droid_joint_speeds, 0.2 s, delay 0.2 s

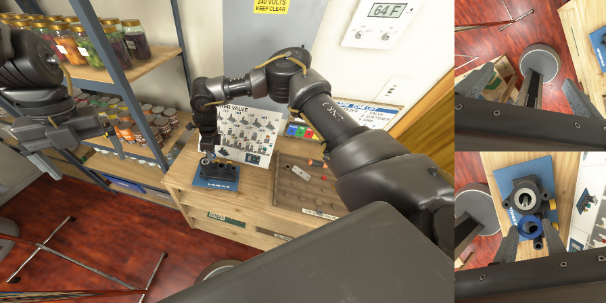R joints 100 11 -111 84 -72 11 102, 563 -112 1015, 0 -1 -100, 88 -48 0, 38. L joints 150 13 -139 116 -46 46 -165, 435 196 1245, -10 11 -99, 25 -96 -13, 110. Torso joints 830. Head -20 48. Camera 124 -27 1524, 63 -23 -74, -34 -94 0

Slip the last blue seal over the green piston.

[-0.06, -0.17, -0.03, -0.28, 0.02, 0.04, -0.09, 0.70, 0.00, 0.00, 0.00, 0.00, 0.00, 0.00, 0.00, 0.00, 0.000, 0.00, 0.00]
